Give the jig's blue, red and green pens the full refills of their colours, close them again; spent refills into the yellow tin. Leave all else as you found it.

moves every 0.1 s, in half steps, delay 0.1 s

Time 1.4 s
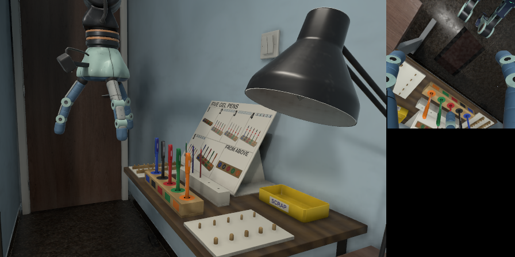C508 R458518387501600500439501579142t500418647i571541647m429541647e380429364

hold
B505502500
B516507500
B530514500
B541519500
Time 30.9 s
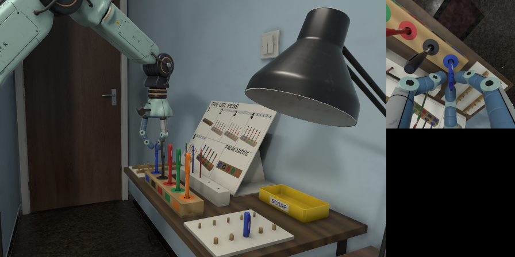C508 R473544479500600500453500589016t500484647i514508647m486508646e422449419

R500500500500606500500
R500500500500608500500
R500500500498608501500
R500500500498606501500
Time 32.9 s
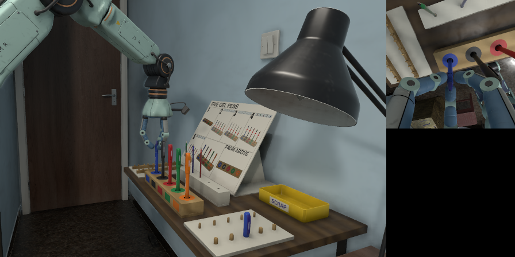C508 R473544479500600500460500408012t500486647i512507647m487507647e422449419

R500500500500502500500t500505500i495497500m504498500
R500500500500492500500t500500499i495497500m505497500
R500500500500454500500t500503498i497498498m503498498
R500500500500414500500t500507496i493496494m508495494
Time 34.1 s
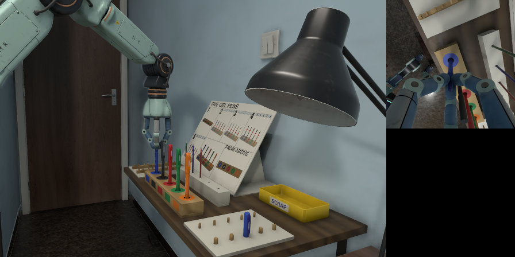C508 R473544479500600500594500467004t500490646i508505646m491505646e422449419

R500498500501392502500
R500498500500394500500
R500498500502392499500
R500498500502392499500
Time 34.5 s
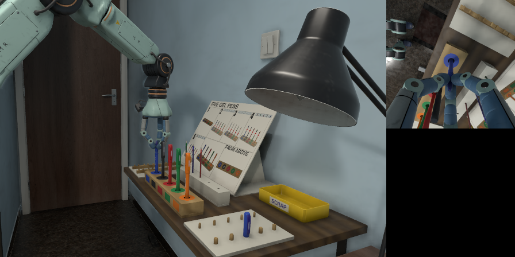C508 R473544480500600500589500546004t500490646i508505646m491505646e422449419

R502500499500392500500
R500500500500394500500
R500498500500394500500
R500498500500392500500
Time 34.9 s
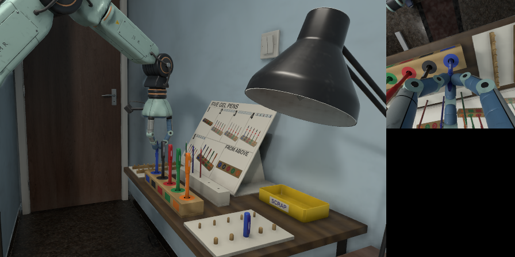C508 R473544480500600500527500596004t500490646i508505646m491505646e421448419

R500500500500392500500
R500498500500394500500i489492493m512492492
R500498500500392500500
R500500500500392500500
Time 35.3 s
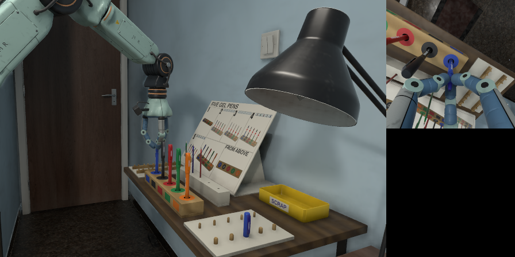C508 R473544479500600500448500585004t500490646i508505646m491505646e421449419

R500500500501392502500
R500498500501392502500
R500498500502392499500
R500498500502392499500
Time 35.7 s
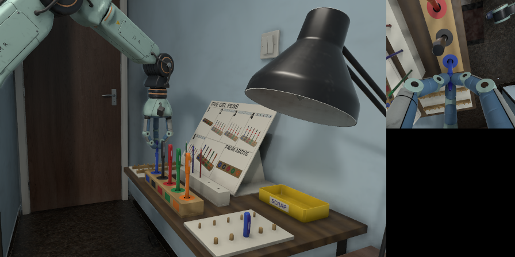C508 R473544479500600500402500519004t500490646i508504646m491505646e422449419

R500500500500392500500
R500502500500400500500
R500500500500438500500
R500498500500478500500
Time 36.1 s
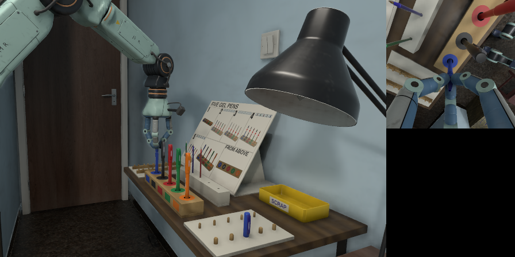C508 R473543480500600500415500447004t500490646i508504646m491505646e422449419

R500500500
hold
R500498500
R500486500
R500470500
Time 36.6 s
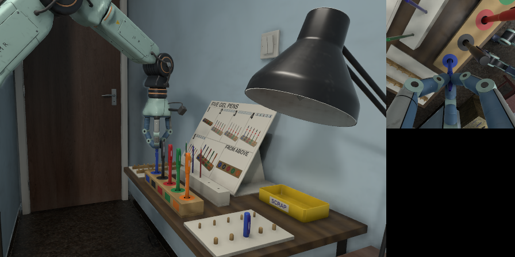C508 R473543479500600500417500444004t500490646i508504646m491505646e422449419

R501444497
R506430491500504500500
R525446465500510500500i488494493m512491492
R545474436500514500500
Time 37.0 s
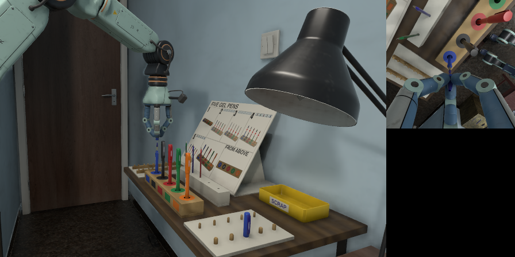C508 R474531478500600500416500446004t500490646i508504646m491505646e420445414

R562490414501518502500
R570498401500522500500
R572500397500524500500
R571500399498526501500
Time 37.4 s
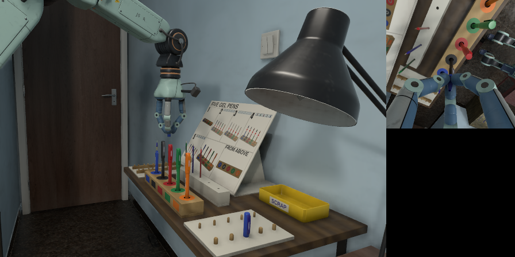C508 R488529458500600501409500459004t500490646i508505646m491505646e422443407

R572500397497526499500
R572500397499526498500i489492493
R572500397499526498500
R572502400497526499500
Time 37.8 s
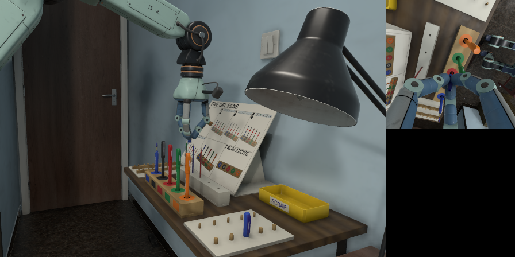C508 R504528435500600501403500478004t500490646i508505646m491505646e428445401

R574508399497526499500
R568518402499524498500
R556550417499520498500
R545584436499514498500
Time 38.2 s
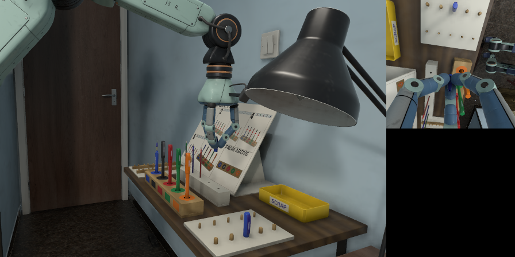C508 R519532413500600501400500497004t500490646i508504646m491505646e438450395

R525608465
R509614487499504498500
R499594498
R497562502499502498500
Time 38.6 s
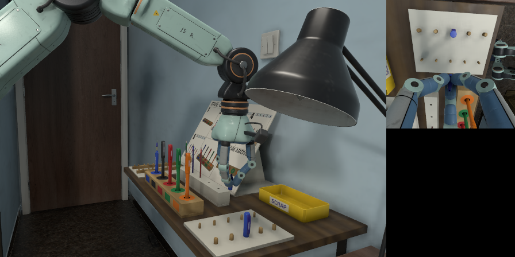C508 R524552406500600500400500502004t500490646i508504646m491505646e445456395

R498530501500502500500i489494494m512491492
R498510501
R500502500
hold
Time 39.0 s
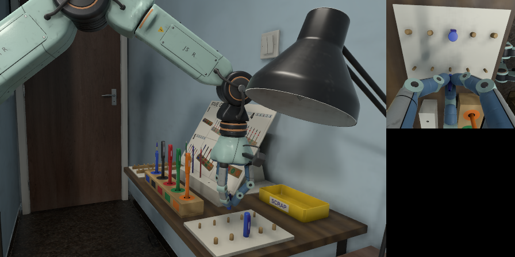C508 R523561407500600500400500503004t500490646i508505646m491505646e448459396

hold
R500504500
R500508500
R500512500
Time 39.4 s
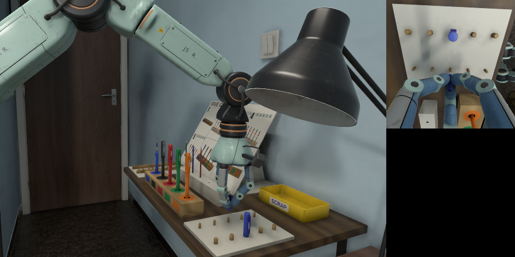C508 R523561407500600500400500503004t500490646i508505646m491505646e448459396

R498512501
R498512501
R500510500
R501510502
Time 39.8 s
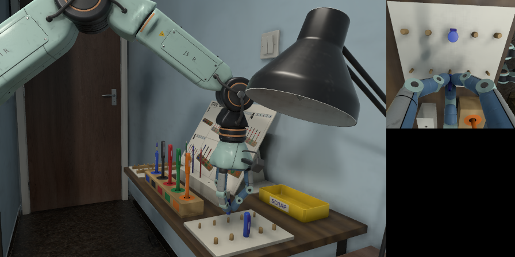C508 R523564407500600500400500503004t500490646i508505646m491505646e449460396

R501510502
R500510500
R499510498
R500512500
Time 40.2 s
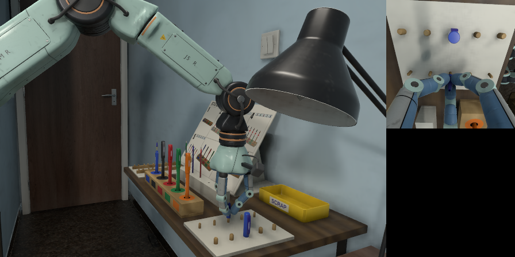C508 R523566407500600500400500503004t500490646i508505646m491505646e449460396

R500512500
R500508500t500512494i490492494
R500506500
R500506500
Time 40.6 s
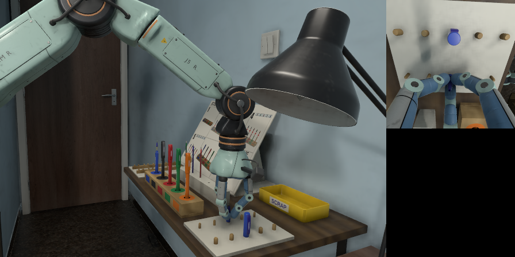C508 R523568407500600500400500503004t500490646i508504646m491505646e450461396

R500506500
R500506500
R500500500
hold
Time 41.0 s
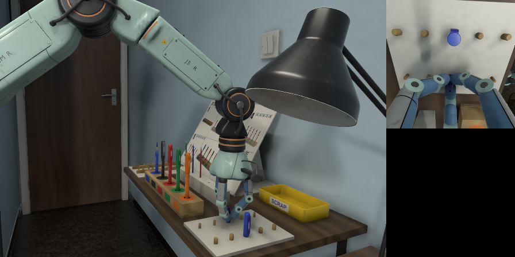C508 R523569407500600500400500503004t500490646i508504646m491505646e450462396

Ri489494493m512490492
hold
hold
hold
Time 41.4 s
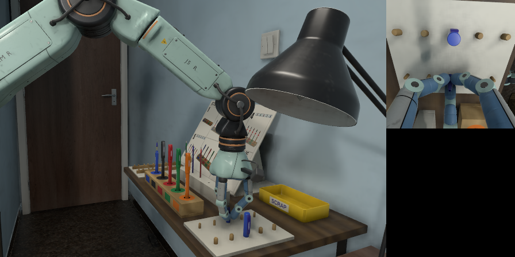C508 R523568407500600500400500503004t500490646i508504646m491505646e450462396

Rt500510495i491495495m510492493
Rt500504498i496498498m504496497
Rt500499500i501500500m499500500
Rt500497500i502501500m498501500
Rt500496500i504502500m497502500
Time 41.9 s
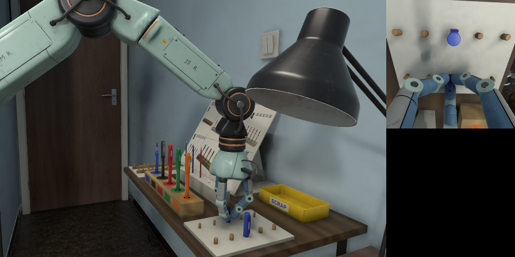C508 R523568407500600500400500503007t500488647i509505646m489506646e450462396

hold
Rt500498500
Rt500499500i502501500
Rt500499500
Ri501501500
hold
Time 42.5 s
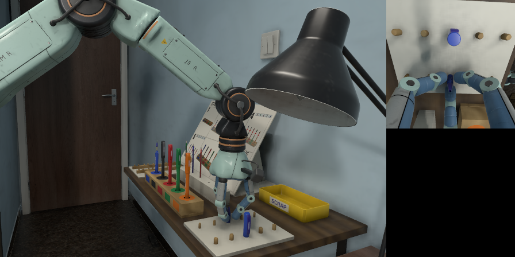C508 R523569407500600500400500503015t500484647i513508646m487507646e450462396

hold
R500468500m499501500
R502432499500502500500
R502404499500508500500
R499390503500514500500
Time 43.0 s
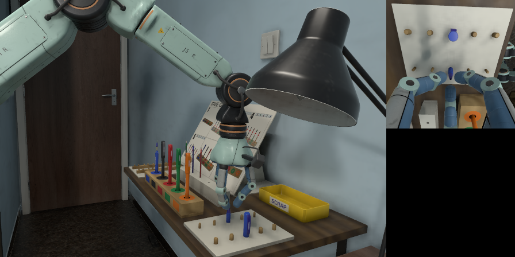C508 R523559407500600500400500505015t500484647i513508646m486508646e448459396

R491388515500518500500
R478394533498520501500
R460422561498520501500
R442456581499520503500
